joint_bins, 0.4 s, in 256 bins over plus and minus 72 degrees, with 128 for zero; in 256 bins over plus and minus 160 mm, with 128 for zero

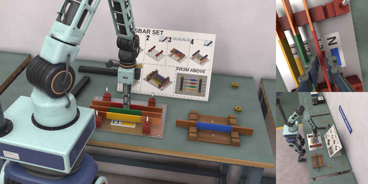R joints 28 31 7 128 -10 22 72, 374 -136 52, 0 0 -100, 99 10 0, 18. Torso joints 430. Base. Camera -726 -442 860, 81 19 -55, 25 -97 3

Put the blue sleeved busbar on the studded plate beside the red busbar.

137 119 131 125 131 140 118 41 128 128 128 128
